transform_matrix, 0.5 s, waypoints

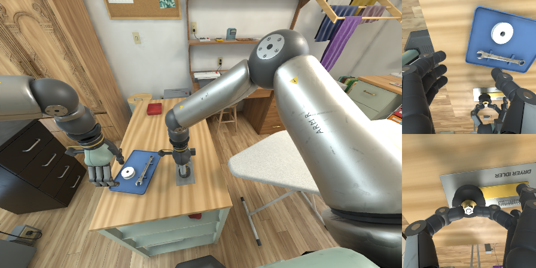R 517 -11 55, 0 -1 -100, 100 -9 0, 11, tips 0 -15 128, 23 78 145, 0 13 130, -23 78 145. L 477 235 169, -1 -1 -100, 98 -20 0, 72, tips 0 46 145, 23 -44 147, 0 -44 147, -23 -44 147. Base. Head -11 42. Camera 138 -15 606, 73 -15 -67, -20 -98 0
right matrix: 0.093 0.996 -0.004 0.517 0.996 -0.093 -0.005 -0.011 -0.006 -0.004 -1.000 0.055; gripper: 0.011; thumb: 0.000 -0.015 0.128; index: 0.023 0.078 0.145; middle: 0.000 0.013 0.130; ring: -0.023 0.078 0.145
left matrix: 0.202 0.979 -0.005 0.477 0.979 -0.202 -0.007 0.235 -0.008 -0.004 -1.000 0.169; gripper: 0.072; thumb: 0.000 0.046 0.145; index: 0.023 -0.044 0.147; middle: 0.000 -0.044 0.147; ring: -0.023 -0.044 0.147
base: 0.000 0.000 0.000
head: -0.198 0.725

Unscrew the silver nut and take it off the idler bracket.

right matrix: 0.095 0.995 -0.004 0.517 0.995 -0.095 -0.005 -0.011 -0.006 -0.003 -1.000 0.055; gripper: 0.019; thumb: 0.000 -0.019 0.129; index: 0.023 0.101 0.131; middle: 0.000 0.017 0.131; ring: -0.023 0.098 0.133
left matrix: 0.202 0.979 -0.005 0.477 0.979 -0.202 -0.007 0.235 -0.007 -0.004 -1.000 0.169
